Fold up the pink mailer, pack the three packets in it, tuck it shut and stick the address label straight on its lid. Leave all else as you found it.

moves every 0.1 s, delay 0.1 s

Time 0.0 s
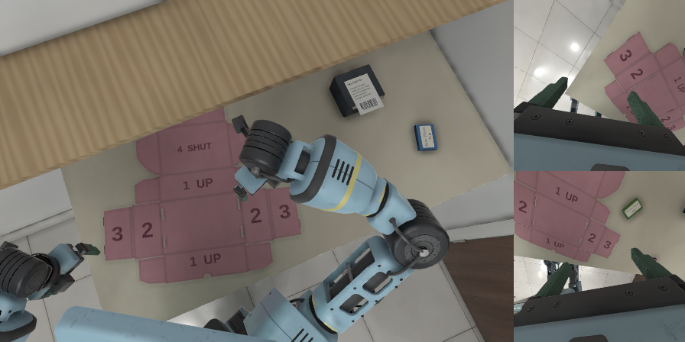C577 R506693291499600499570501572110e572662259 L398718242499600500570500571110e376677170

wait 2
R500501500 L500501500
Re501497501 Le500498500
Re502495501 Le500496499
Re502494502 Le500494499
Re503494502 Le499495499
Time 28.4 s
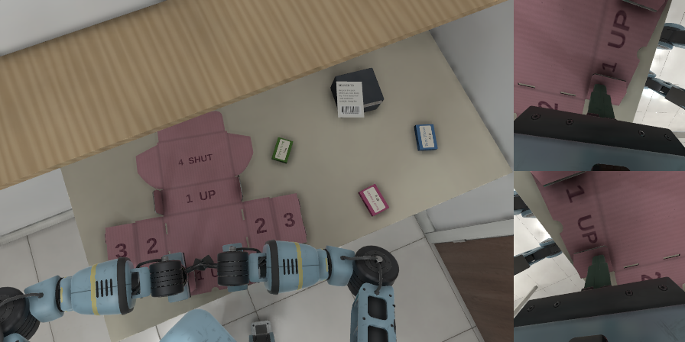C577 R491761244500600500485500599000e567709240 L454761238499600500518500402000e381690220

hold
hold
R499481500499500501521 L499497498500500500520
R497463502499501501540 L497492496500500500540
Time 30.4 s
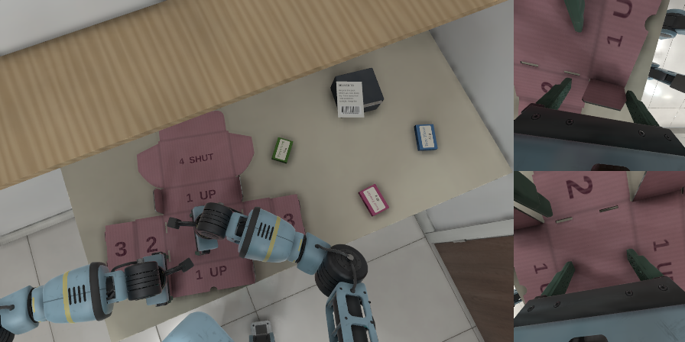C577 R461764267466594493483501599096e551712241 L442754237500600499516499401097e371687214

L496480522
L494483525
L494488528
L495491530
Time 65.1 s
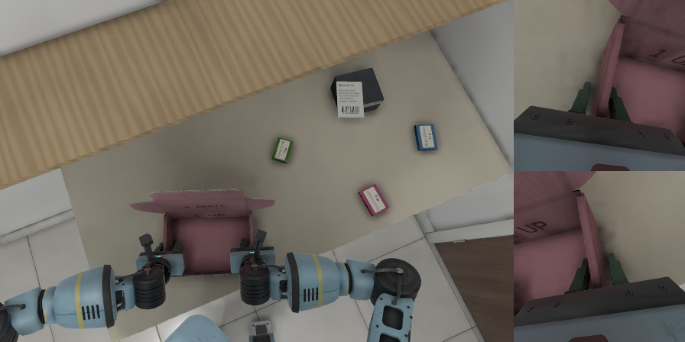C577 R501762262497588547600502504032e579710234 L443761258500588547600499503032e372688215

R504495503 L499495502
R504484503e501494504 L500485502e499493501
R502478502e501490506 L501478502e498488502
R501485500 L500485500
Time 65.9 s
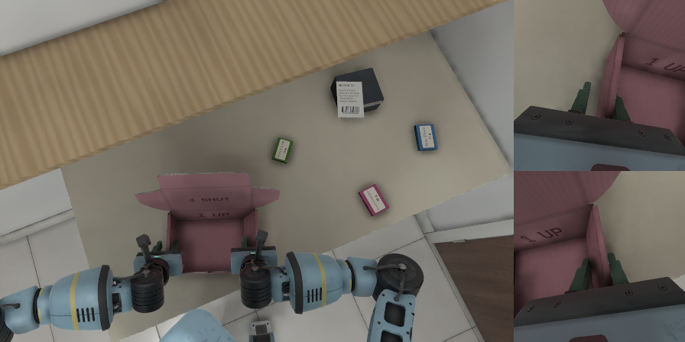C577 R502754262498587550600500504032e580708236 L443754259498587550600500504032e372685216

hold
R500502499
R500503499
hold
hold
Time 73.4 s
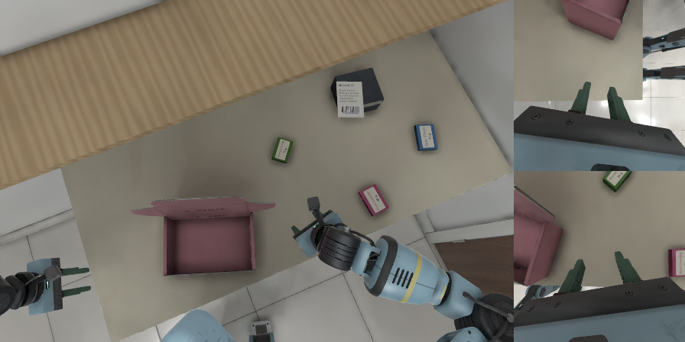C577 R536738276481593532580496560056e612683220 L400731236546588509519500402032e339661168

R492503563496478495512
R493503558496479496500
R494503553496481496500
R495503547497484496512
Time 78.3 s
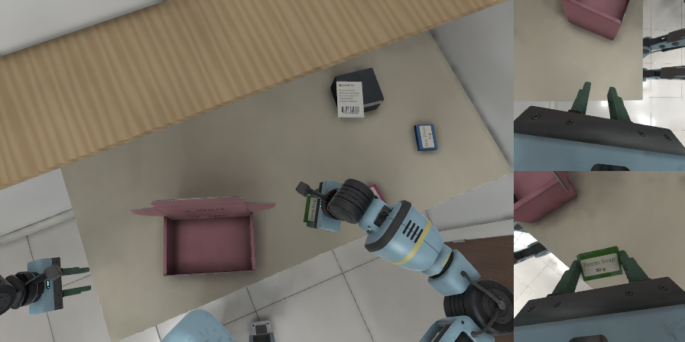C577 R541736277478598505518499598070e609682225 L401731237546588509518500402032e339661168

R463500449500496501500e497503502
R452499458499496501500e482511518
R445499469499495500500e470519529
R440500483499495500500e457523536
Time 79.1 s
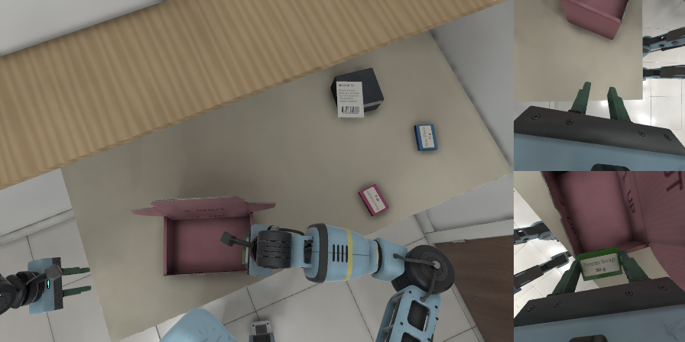C577 R493737255478597501504500600070e580694244 L401731237546588508518500402032e339661168

R436500502500496500500
R437499502500496501500
R440504503500496501500
R450518504501496500500
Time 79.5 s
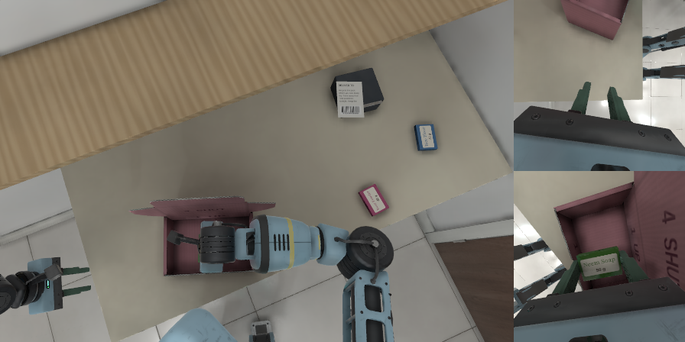C577 R469737256477597499499501600070e560696250 L400731237546588508518500402032e339661168

R465532503
R483545503500499501500e486516492 L500500500
R496548503e499517490
R502542501
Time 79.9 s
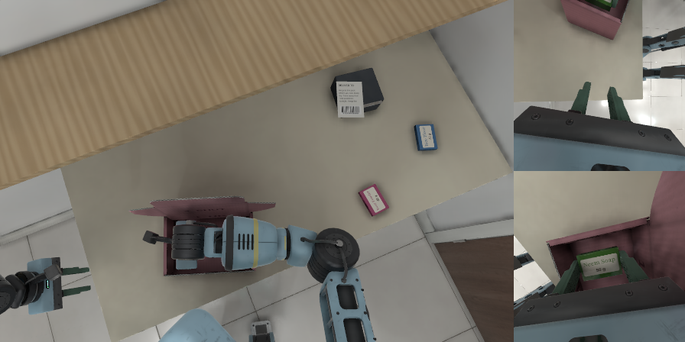C577 R456752258478598499496501600070e544701249 L400731237546588508518500402032e339661168

R502529500
R501514501
R500504501500500500512
R500500500
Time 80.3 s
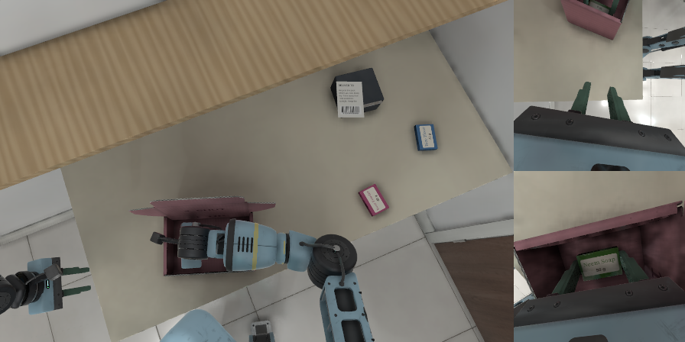C577 R457762258477597499496500600070e544706246 L400731237546588508518500402032e339660168

hold
hold
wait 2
R501480500
R501460499
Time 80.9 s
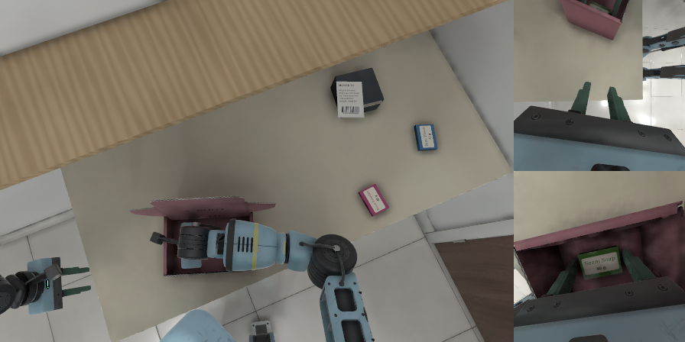C577 R457762258477597499496500600082e544706246 L400731237546588508518500402032e339660168

R501445499
R506444497
R528460497500499499500e525481509
R552484497e549490501
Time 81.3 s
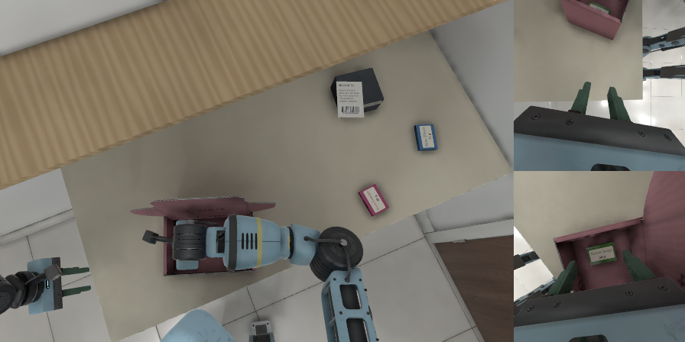C577 R458741257477597499496500600082e546698251 L400731237546588508518500402032e339660168

R566497497500499499500
R567500497500498499500
R567502497500498499500
R566502497500498499500
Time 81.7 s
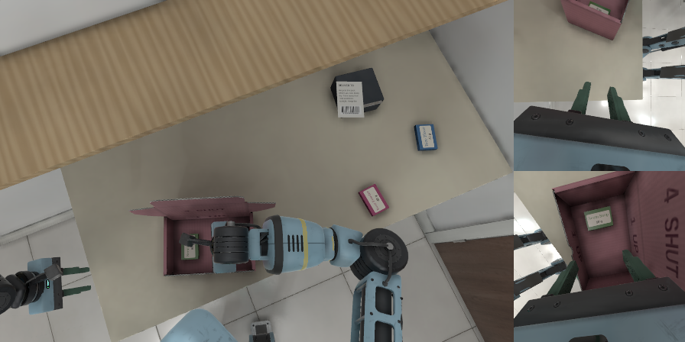C577 R483736255478598499494500600082e570694248 L401731237546588508518500402032e339661168

R567502497500498498500
R567501499500498498500
R565501507500497498500
R562501518500496497500
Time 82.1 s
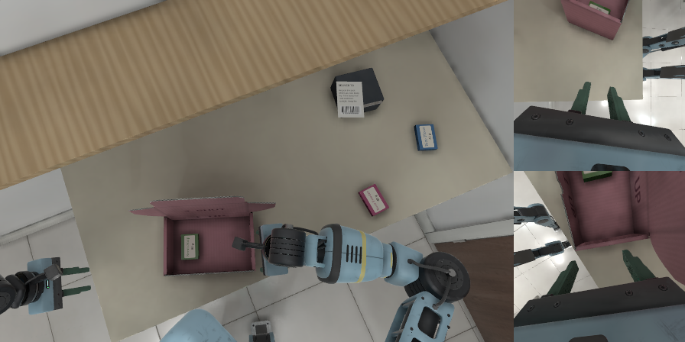C577 R511737254480598499491499600082e596689235 L400731237546588509518500402032e339661168

R556501531500494495500e526479480
R551501542501492495503
R550501544501491495500
R553502541501491494505
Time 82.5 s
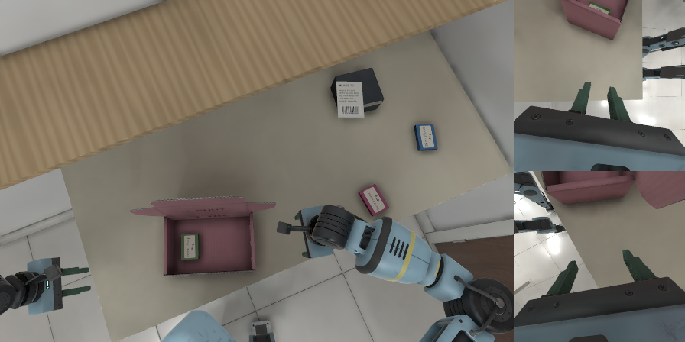C577 R536737266484599498482499598085e609681225 L400731236546588509518500402032e339660168

R557502534501492494500
R561503527502492495506
R562503523502491495500
R563504522501491494506
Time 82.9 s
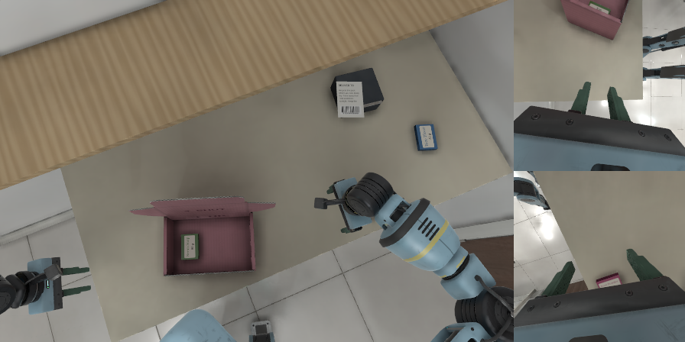C577 R561737280491600498470499595096e613677221 L400731237546588508518500402032e339660168

R563504521501491494500
R559503520501492495500
R537502512501495497500e502495499
R512501504
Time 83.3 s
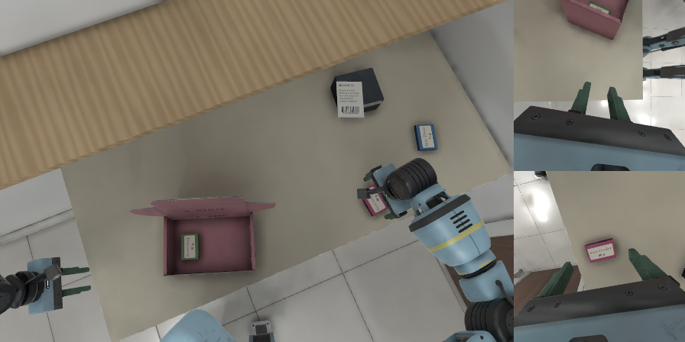C577 R588739289499600499458500591102e615676218 L400731237546588508518500402032e339660168

hold
hold
hold
hold
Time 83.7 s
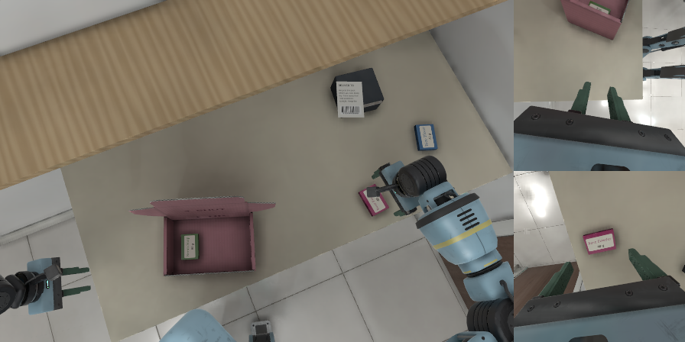C577 R591739290500600500456500590102e615675218 L400731237546588508518500402032e339661168

hold
R499500500
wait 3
R496518500500500500497
R493535500
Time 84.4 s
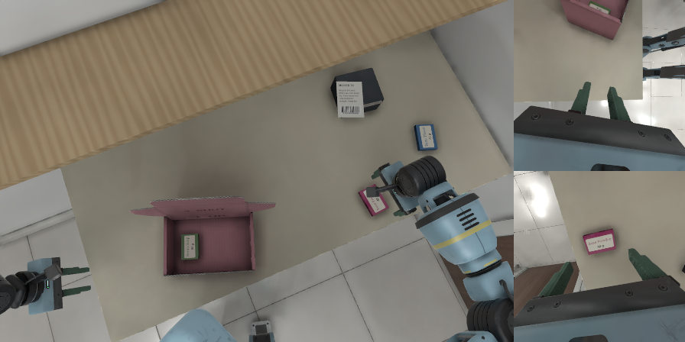C577 R591740290500600500456500590102e615675218 L400731237546588508518500402032e339661168

R494541500
R497536500
R498533499
R499529499500500500497
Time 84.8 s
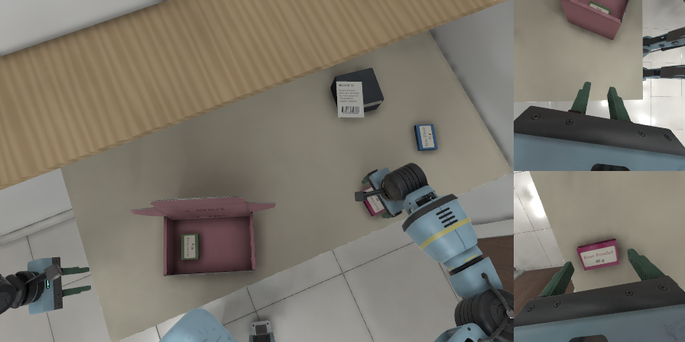C577 R589758290500600500456500590099e612682221 L400731237546588508518500402032e339661168

R499520500
R500511500501500500497
R500505500
R500502500500499500497
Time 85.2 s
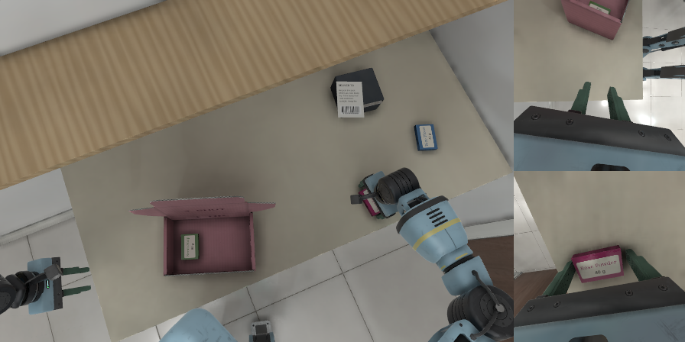C577 R589764290500600500457500590093e611684221 L400731237546588508518500402032e339661168

hold
R500499500500500500497
hold
R500500500500500500497
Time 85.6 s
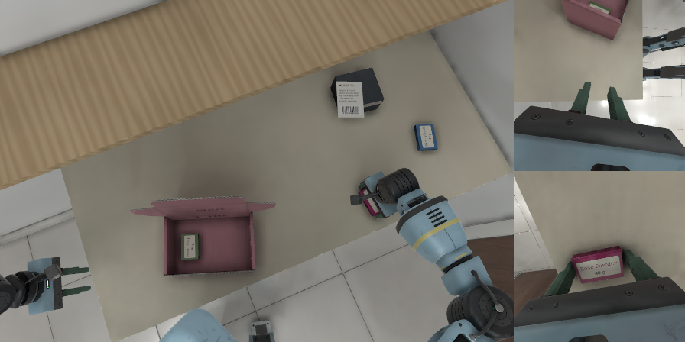C577 R589764290500600500456500590087e611684221 L400731237546588508518500402032e339661168

hold
R499500500500500500497
hold
R500500500500500500497
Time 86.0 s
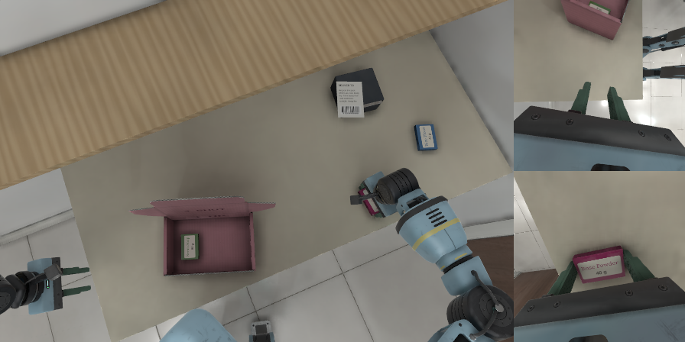C577 R589764290500600500456500590081e611684221 L400731237546588508518500402032e339661168

hold
R500496500
R501474500
R499449500500501500500
R492439498e509476495
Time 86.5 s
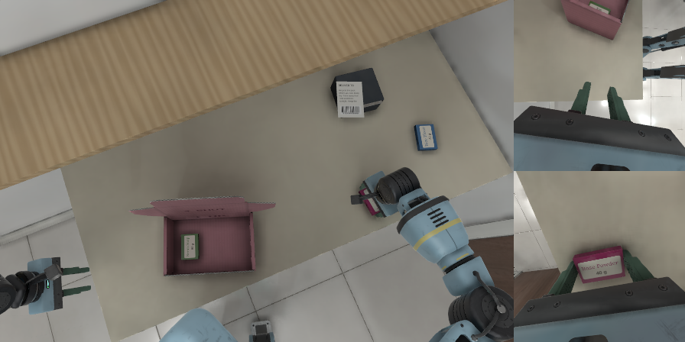C577 R589760290500600500456500590079e612683221 L400731237546588508518500402032e339661168

R481446493500502500500
R464465487500505500500
R449486482500506500500
R441496480500506500500
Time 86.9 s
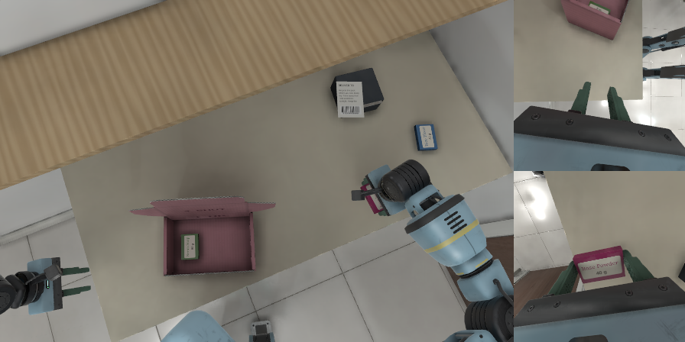C577 R577738286500600500461500592079e614676220 L400731236546588508518500402032e339660168

R441499479500507501500
R441499476500507501500
R444500473500507501500e484508518
R447500467500507501500
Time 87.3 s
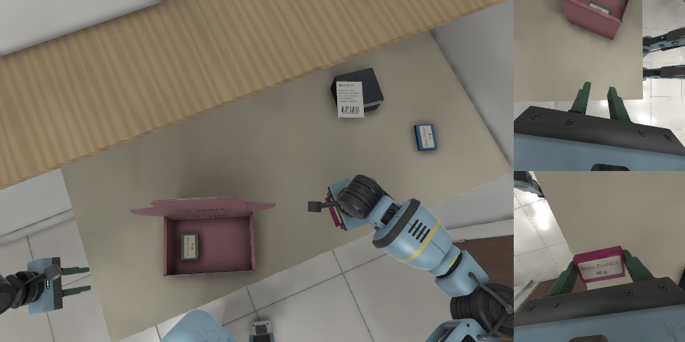C577 R551737277500600500470500595079e608680227 L400731237546588508518500402032e339661168

R452499461500507501500
R453499459500507501500
R452500461499507501500
R447501473499508501500
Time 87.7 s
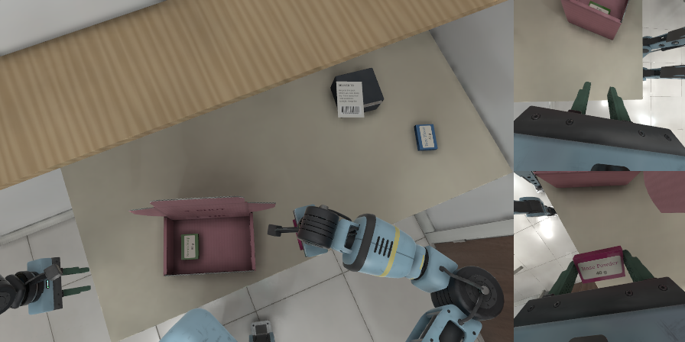C577 R532737262500600501478499598079e602684232 L400731237546588509518500402032e339661168

R442501487500508500500e451516530
R439500499500507500500e444512530
R440502506500507501500e442511525
R450515507499505501500e452514516
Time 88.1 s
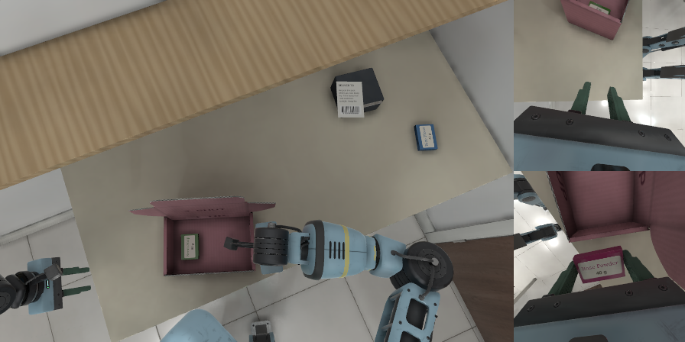C577 R504737256500600500491500600079e576692246 L400731237546588508518500402032e339660168

R463529507500504500500e464517506
R480542506e481519497
R493548504
R501544502
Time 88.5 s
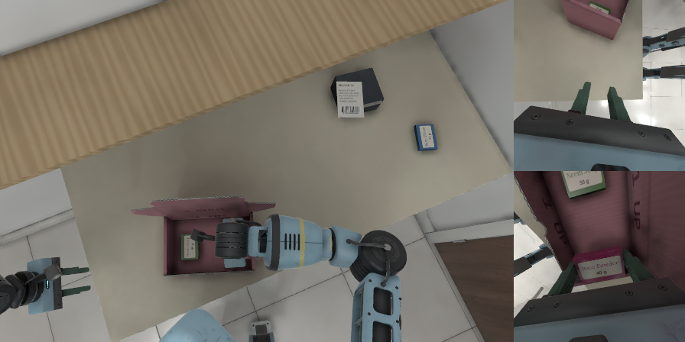C577 R491749259501600500496500600079e566698248 L400731237546588509518500402032e339660168

R501532501
R501517500500500501500
R501506500500500501516
hold
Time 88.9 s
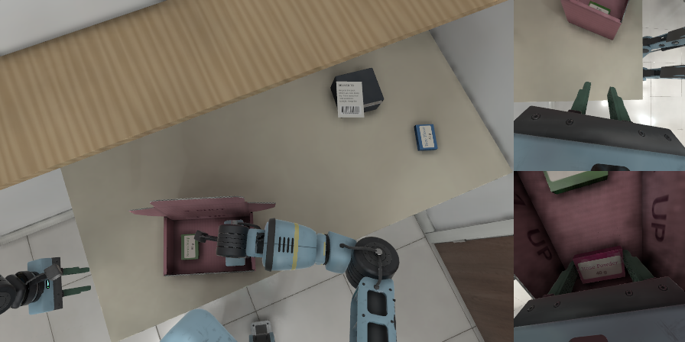C577 R491763259500600500496500600079e566704244 L400731237546588508518500402032e339661168

hold
hold
hold
hold
R500481500
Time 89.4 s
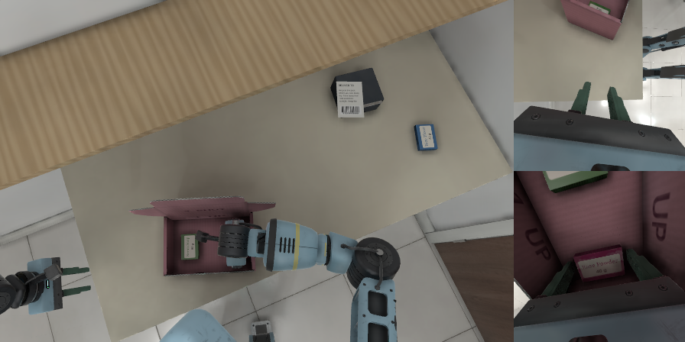C577 R491763259500600500496500600095e566704244 L400731237546588508518500402032e339661168

R500462499
R500448498
R504444496
R521451491e519477505
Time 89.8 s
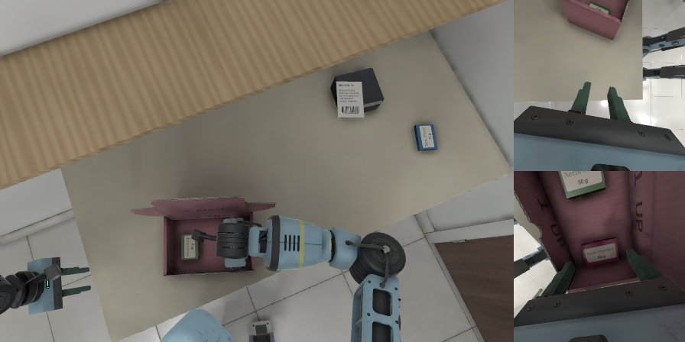C577 R492743258499600500496500600095e567696248 L400731237546588508518500402032e339661168

R540466486500500501500e540480494
R553479490499498506500
R558488498497496512500
R557496506496495518500
